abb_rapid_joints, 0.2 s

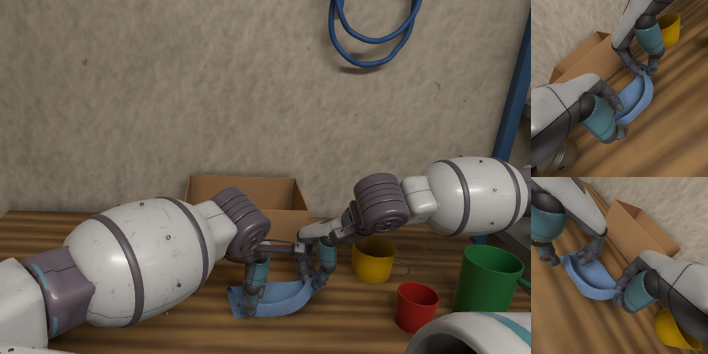R joints 129 16 -94 111 -121 72 -108, 646 213 929, 1 0 -100, 86 50 1, 1, tips 22 51 151, 30 71 153, 6 74 153. L joints -26 94 60 133 68 -59 42, 593 344 922, 0 -1 -100, -98 20 0, 35, tips 21 -30 153, 30 -86 155, 6 -86 155. Torso joints 331. Camera -117 417 1447, 93 -11 -35, -9 -99 7
T_ROB_R: MoveAbsJ [129.2,15.6,-93.7,111.1,-121.4,72.0,-108.0], vmax, fine, tool0;
T_ROB_R: g_MoveTo 1.5;
T_ROB_R: Set_thumb [22.4,50.5,151.2];
T_ROB_R: Set_index [29.8,70.9,153.3];
T_ROB_R: Set_middle [6.4,74.0,153.3];
T_ROB_L: MoveAbsJ [-26.3,94.0,60.3,133.3,68.0,-59.1,42.4], vmax, fine, tool0;
T_ROB_L: g_MoveTo 34.9;
T_ROB_L: Set_thumb [21.1,-30.5,153.2];
T_ROB_L: Set_index [29.9,-85.6,154.7];
T_ROB_L: Set_middle [5.9,-85.9,154.5];
Set_torso [330.8];

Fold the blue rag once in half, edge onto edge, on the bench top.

T_ROB_R: g_MoveTo 0.0;
T_ROB_R: Set_thumb [22.3,53.1,150.3];
T_ROB_R: Set_index [29.7,68.3,152.3];
T_ROB_R: Set_middle [6.3,74.5,153.3];
T_ROB_L: MoveAbsJ [-27.0,93.9,59.4,133.6,66.4,-58.1,43.2], vmax, fine, tool0;
T_ROB_L: g_MoveTo 35.6;
T_ROB_L: Set_thumb [21.3,-29.7,153.2];
T_ROB_L: Set_index [29.9,-86.1,154.7];
T_ROB_L: Set_middle [5.9,-86.5,154.5];
